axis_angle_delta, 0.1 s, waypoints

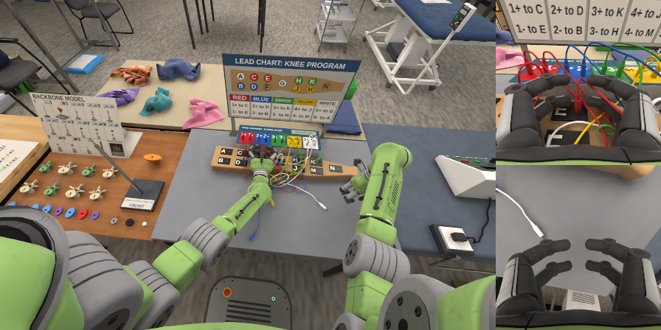R 491 -361 844, 1 0 -100, 32 -95 0, 19, tips 19 -18 130, 18 17 131, -18 18 131, -18 -18 131. L 696 3 845, 99 -1 -12, 0 -100 0, 21, tips 18 19 131, 18 -18 130, -18 -18 131, -18 19 130. Base. Camera 106 6 1545, 57 7 -82, 11 -99 0

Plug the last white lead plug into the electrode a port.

right position: -0.1 0.0 0.0; gripper: 1.9; thumb: 0.0 0.0 0.1; index: 0.0 0.0 0.0; middle: 0.0 0.0 0.0; ring: 0.0 0.0 0.0
left position: -2.4 0.1 0.9; rotation: 0.33 -0.94 -0.01 0.7; gripper: 1.9; thumb: 0.0 -0.1 0.0; index: 0.0 0.0 0.1; middle: 0.0 0.1 0.0; ring: 0.0 -0.1 0.0
base: 0.1 0.1 0.0
